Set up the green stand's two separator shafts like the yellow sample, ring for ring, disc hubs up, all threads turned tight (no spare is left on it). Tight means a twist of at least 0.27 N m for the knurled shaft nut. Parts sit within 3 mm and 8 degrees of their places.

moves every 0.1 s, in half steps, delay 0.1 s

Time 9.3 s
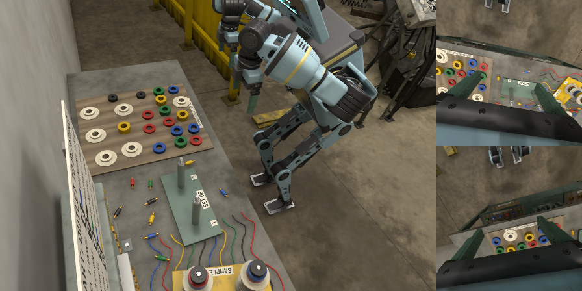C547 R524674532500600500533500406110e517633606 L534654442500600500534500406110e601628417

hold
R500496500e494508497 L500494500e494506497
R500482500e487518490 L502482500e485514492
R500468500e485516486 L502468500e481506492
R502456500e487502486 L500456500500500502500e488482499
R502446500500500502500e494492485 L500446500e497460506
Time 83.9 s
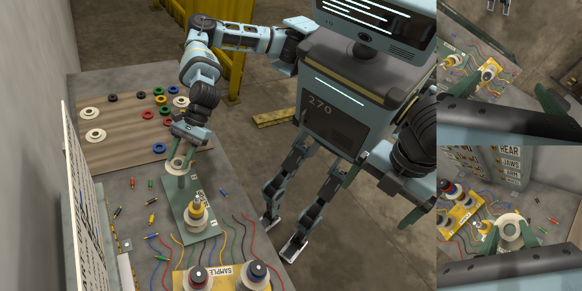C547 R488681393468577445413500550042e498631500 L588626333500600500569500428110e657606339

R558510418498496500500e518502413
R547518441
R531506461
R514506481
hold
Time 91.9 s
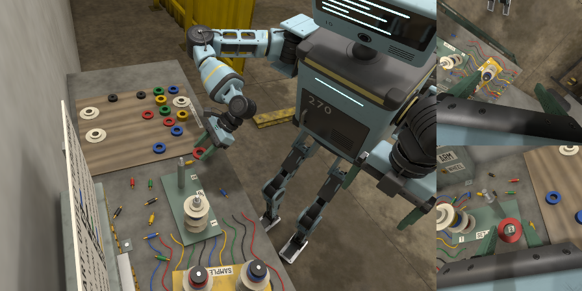C547 R502698422442577474458500591049e497642502 L588626333500600500569500428110e657606339

R503464424498462500500
R501464422500462500500
R501468418500464500500e504478468
R500472409498464500500e506480460
R499478401498464500500
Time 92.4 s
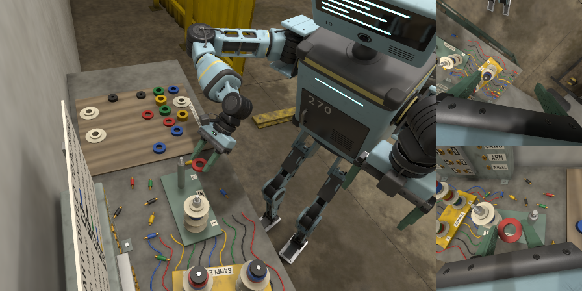C547 R502688400454577455430500571049e498637495 L588626333500600500569500428110e657606339

R500486397500466500500
R498498411500474500500
R497504435498482500500
R500506464
R499502488500498500500
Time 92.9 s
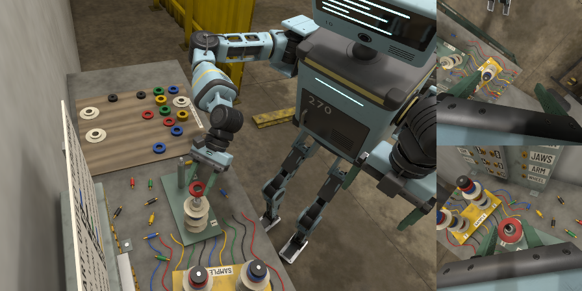C547 R501685376468576444413500549049e501636481 L588626332500600500569500428110e657606339

hold
hold
hold
R502512500
R504524500
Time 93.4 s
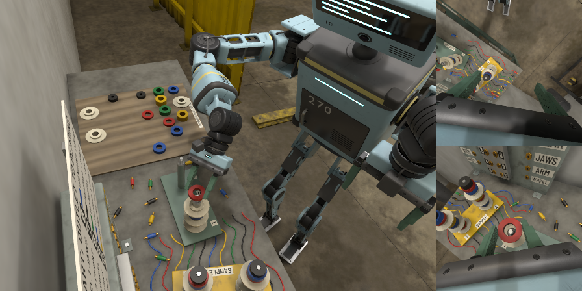C547 R501686374469576443412500548049e501636479 L588626332500600500569500428110e657606339

R502534500e500510496
R500540500
R500538500
R500534500
R500530500
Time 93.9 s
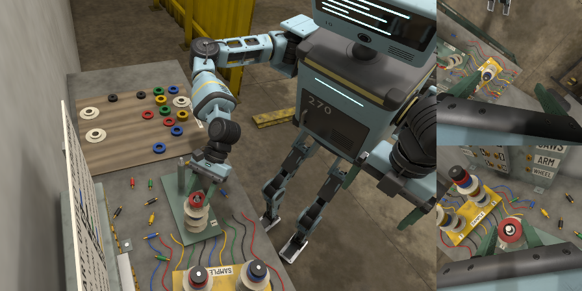C547 R502695374469577444412500548049e502640479 L588626332500600500569500428110e657606339

R500526500
R500514500
hold
hold
R500504500502500500513
hold
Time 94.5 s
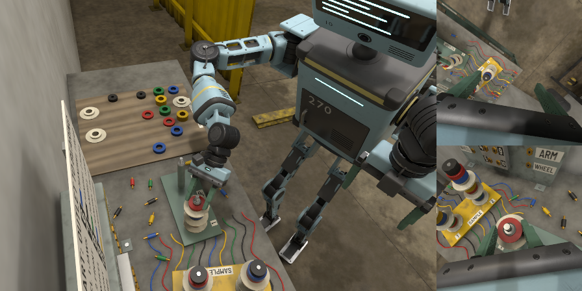C547 R502699374469576443412500548049e502643478 L588626333500600500569500428110e657606339

hold
hold
R503496510
R509488525
R514482552500504500500
